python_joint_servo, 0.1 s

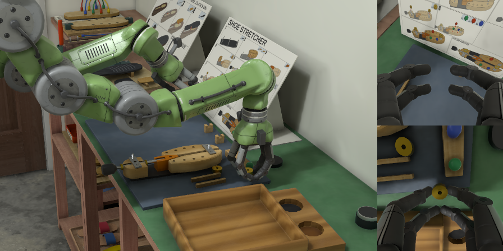R joints 1 29 23 50 135 126 140, 624 -207 48, 0 -1 -100, 100 -10 0, 21, tips 18 -19 147, 18 18 147, -18 7 144, -18 -7 144. L joints -14 -22 69 63 128 91 -81, 608 167 138, 61 26 -75, 40 -92 0, 28, tips 18 22 130, 18 -21 130, -18 -22 131, -18 22 131. Torso joints 733. Base. Camera -99 -1367 816, 39 82 -43, 91 -42 2
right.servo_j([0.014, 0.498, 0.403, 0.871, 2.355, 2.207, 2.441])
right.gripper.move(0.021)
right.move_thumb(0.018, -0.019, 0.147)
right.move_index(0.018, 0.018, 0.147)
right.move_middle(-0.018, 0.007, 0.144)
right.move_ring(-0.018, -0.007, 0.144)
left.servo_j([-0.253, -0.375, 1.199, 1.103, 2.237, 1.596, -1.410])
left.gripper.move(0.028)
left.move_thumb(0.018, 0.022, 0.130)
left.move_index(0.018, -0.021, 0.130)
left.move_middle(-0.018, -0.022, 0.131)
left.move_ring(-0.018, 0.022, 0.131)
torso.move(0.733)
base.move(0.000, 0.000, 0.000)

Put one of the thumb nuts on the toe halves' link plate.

right.servo_j([-0.005, 0.464, 0.473, 0.864, 2.326, 2.254, 2.160])
right.gripper.move(0.006)
right.move_thumb(0.018, -0.015, 0.145)
right.move_index(0.018, 0.012, 0.145)
right.move_middle(-0.018, 0.012, 0.145)
right.move_ring(-0.018, -0.012, 0.145)
left.move_index(0.018, -0.022, 0.130)
